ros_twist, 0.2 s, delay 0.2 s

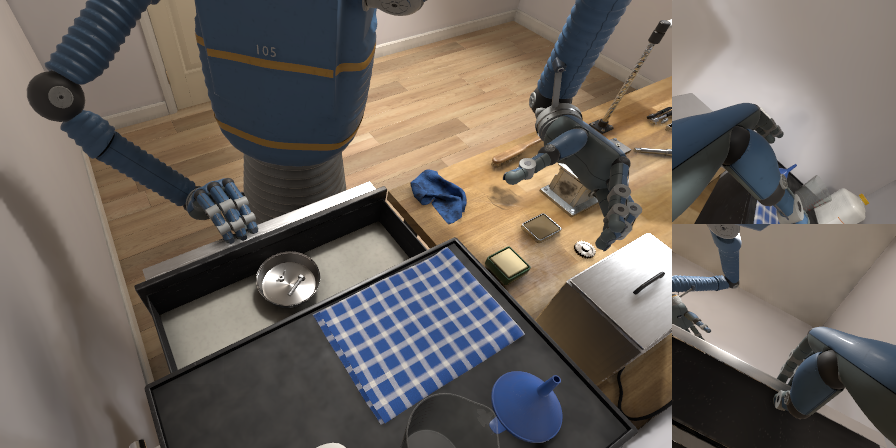R 496 70 102, 62 78 -7, 4 6 100, 15, tips 27 52 198, 37 93 198, 7 93 199, -21 93 193. L 441 683 346, 90 -43 -12, -43 -90 -1, 154, tips 26 17 196, 37 -167 199, 7 -168 200, -22 -169 194. Camera 1052 416 878, -63 -15 -76, -27 96 3

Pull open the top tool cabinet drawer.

right_twist: {linear: {x: -0.068, y: -0.065, z: 0.002}, angular: {x: -0.07, y: 0.05, z: 0.01}}
right_gripper: {position: 0.000}
right_thumb: {thumb_x: 0.000, thumb_y: 0.000, thumb_z: 0.000}
right_index: {index_x: 0.000, index_y: 0.000, index_z: 0.000}
right_middle: {middle_x: 0.000, middle_y: 0.000, middle_z: 0.000}
right_ring: {ring_x: 0.000, ring_y: 0.000, ring_z: 0.000}
left_twist: {linear: {x: -0.001, y: 0.001, z: 0.000}, angular: {x: 0.00, y: 0.00, z: 0.00}}
left_gripper: {position: 0.154}
left_thumb: {thumb_x: 0.000, thumb_y: 0.000, thumb_z: 0.000}
left_index: {index_x: 0.000, index_y: 0.000, index_z: 0.000}
left_middle: {middle_x: 0.000, middle_y: 0.000, middle_z: 0.000}
left_ring: {ring_x: 0.000, ring_y: 0.000, ring_z: 0.000}
